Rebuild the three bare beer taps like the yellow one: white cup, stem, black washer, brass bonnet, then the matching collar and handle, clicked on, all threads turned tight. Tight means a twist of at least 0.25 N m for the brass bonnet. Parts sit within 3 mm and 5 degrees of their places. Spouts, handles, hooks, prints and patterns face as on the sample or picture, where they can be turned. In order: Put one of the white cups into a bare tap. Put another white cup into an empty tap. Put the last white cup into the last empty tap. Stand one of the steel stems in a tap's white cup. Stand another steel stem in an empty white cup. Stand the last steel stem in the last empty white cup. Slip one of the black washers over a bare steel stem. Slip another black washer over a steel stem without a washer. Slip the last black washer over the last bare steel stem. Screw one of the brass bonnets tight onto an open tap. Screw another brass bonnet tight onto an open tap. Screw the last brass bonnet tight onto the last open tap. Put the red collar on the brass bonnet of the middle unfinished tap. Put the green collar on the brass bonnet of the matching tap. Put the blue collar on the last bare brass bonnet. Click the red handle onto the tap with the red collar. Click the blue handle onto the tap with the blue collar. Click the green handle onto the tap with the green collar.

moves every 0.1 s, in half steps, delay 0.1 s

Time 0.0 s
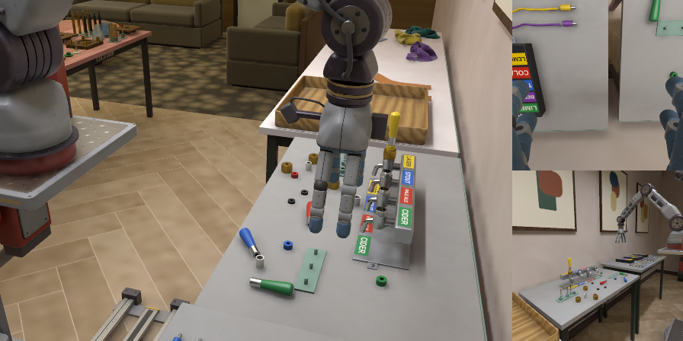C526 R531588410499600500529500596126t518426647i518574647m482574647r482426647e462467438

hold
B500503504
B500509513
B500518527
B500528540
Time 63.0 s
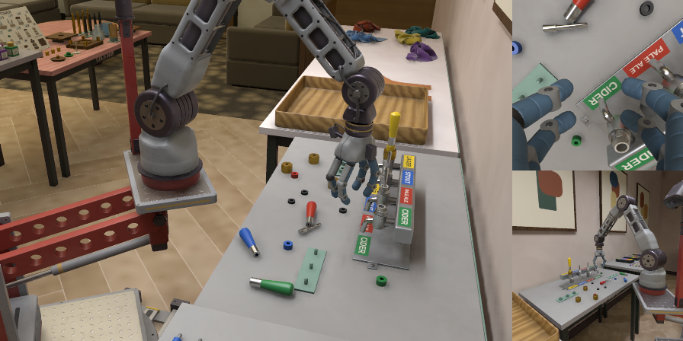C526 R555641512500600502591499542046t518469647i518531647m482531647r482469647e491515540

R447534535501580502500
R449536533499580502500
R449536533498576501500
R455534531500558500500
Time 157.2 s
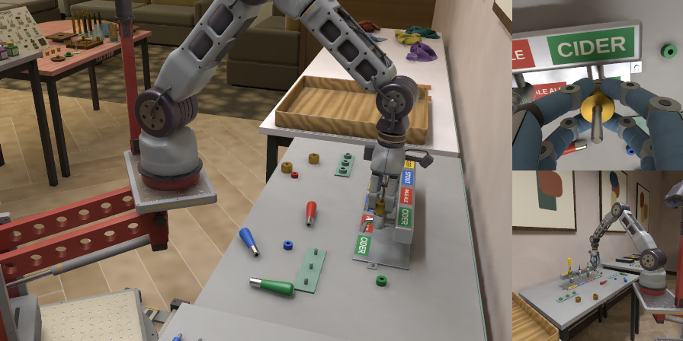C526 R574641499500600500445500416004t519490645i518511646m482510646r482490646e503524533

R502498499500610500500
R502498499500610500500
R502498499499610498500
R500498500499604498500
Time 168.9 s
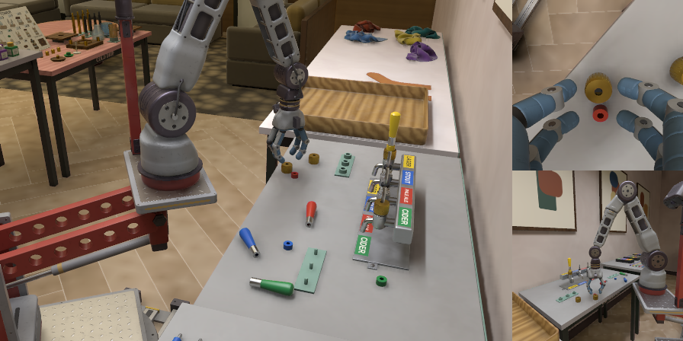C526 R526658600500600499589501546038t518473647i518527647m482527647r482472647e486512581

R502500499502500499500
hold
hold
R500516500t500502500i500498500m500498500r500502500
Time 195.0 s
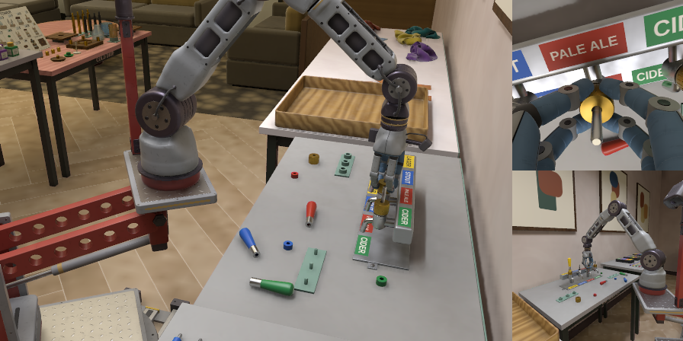C526 R581641524499600500434500425004t519490645i518510646m482510645r482489645e507523544

R500498500499610498500
R500498500500610500500
R500498500502604499500
R500498500500566500500
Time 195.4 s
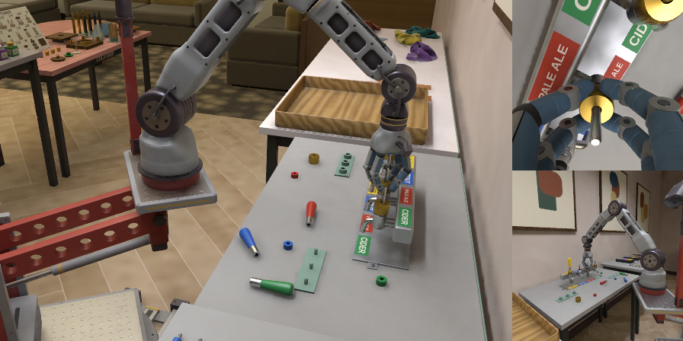C526 R581641524500600500401500488004t519489645i518510646m482510645r482489645e506523545

Rm501482491
R500498500500504500500t499508496i501482491m501485493r501516492
Rt499506498i501485493m501489495r501513494
Rt499504498i500489495m500491496r500510496
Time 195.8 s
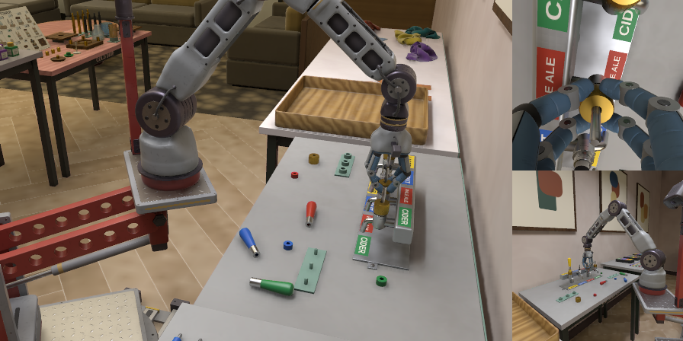C526 R581641524500600500400500507005t519489645i518510646m482510645r482489646e506523544

R502498499500498500500t500502500i500496499m500497499r500504499
R502498499500496500500t500500499i500501500m500499500r500501500
Rm500500499r500500499
Rt500499499i500500499m500500499r500500499
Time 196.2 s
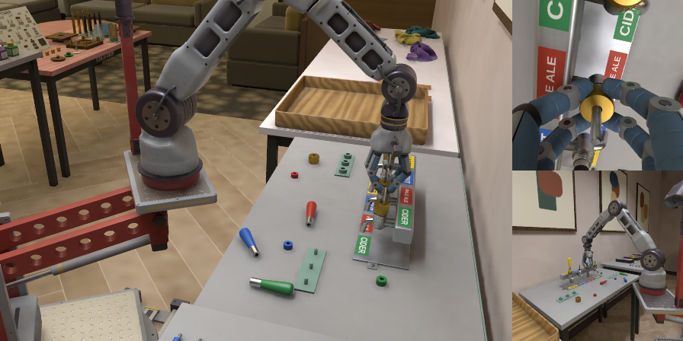C526 R581641524500600500400500506008t520488645i518512647m482512646r482487646e506523544

Rt500499500i500500499m500500499r500499499
Rt500497500i500502499m500502500r500497500
Rt499491501i500509500m500508500r500492500
R500500500500492500500t499489502i500511500m500510501r500490501
R500500500500456500500t499492502i500511501m500511501
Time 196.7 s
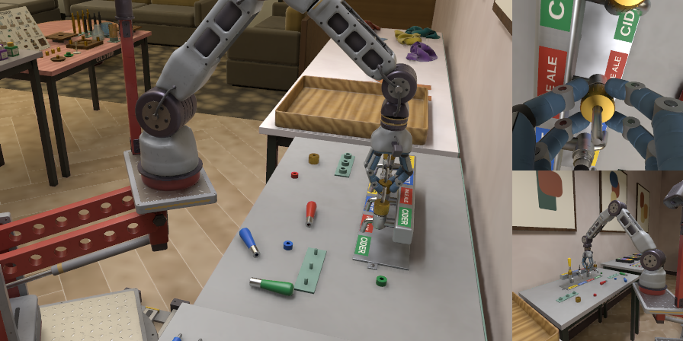C526 R581641524500600500400500503023t519480646i518519646m482518646r482481646e506523544

R498502501500416500500t500498501i500504501m500505501r500497501
R498502501498396501500t500501500i500500501m500501500
R500500500498390501500i500498500
R500500500500390500500
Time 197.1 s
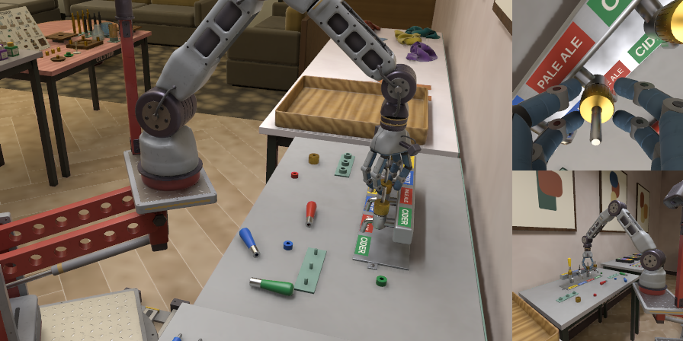C526 R581641524500600500416500445029t519478647i518523647m482523646r482478647e506523544

R500500500500390500500m500499500
R500500500500390500500
R500500500500390500500
R500500500500390500500
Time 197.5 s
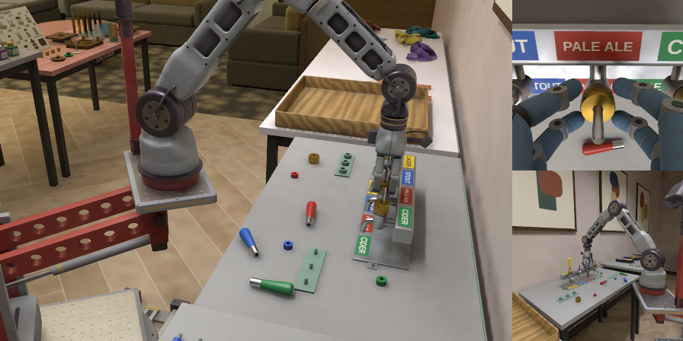C526 R581641524500600500484500401028t519478646i518522647m482522646r482478647e506523544

R500500500498388501500
R500500500498388501500
R500500500500390500500
R500500500500390500500
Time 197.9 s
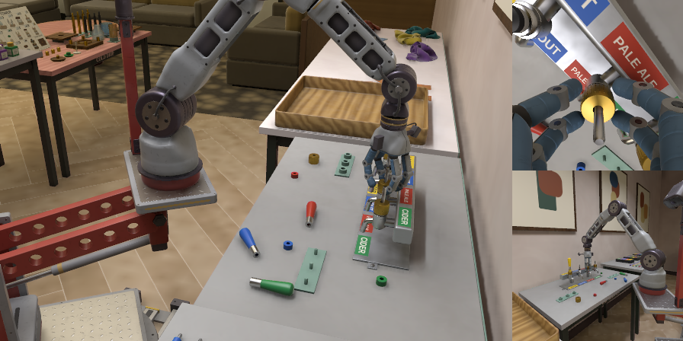C526 R581641524500600500571500429028t519478646i518522647m482522646r482478647e506523545

R500500500500390500500
R500500500500390500500
R500500500498390501500
R500500500498390501500
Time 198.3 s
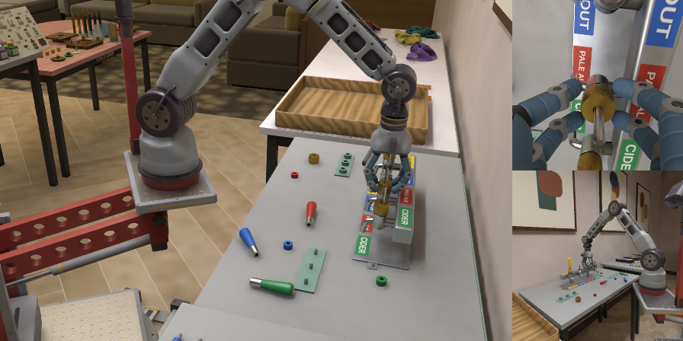C526 R581641524500600500600500505028t519478646i518522647m482522646r482478647e506523545

R500500500500398500500
R500500500500436500500
R500500500500476500500
hold
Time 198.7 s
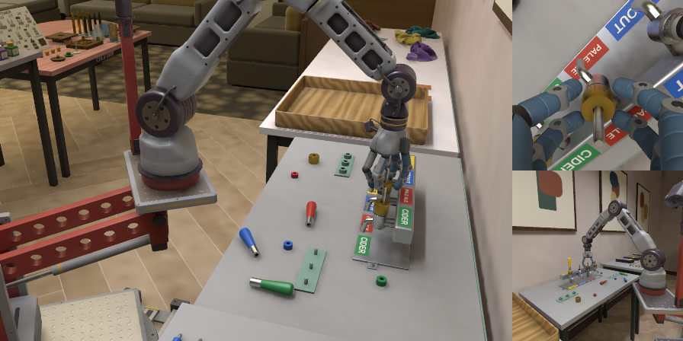C526 R581641524500600500585500552028t519478646i518522647m482522646r482478647e506523545

hold
R500500500500502500500t500501500i500498500m500499500r500502500
R500500500500504500500t500505500i500495500m500496500r500505500
Ri500495500r500505500
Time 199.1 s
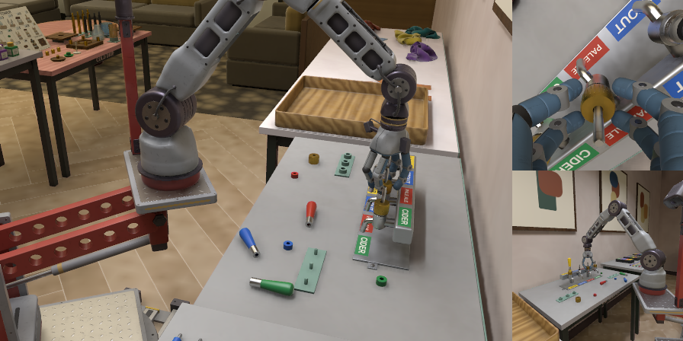C526 R581641524500600500586500551025t519480646i518521647m482521646r482479647e506523544

Rt500505500i500495500m500496500r500505500
Rt500505500i500495500m500496500r500505500
Rt500504500i500495500m500496500r500505500
Rt500505500i500495500m500496500r500505500
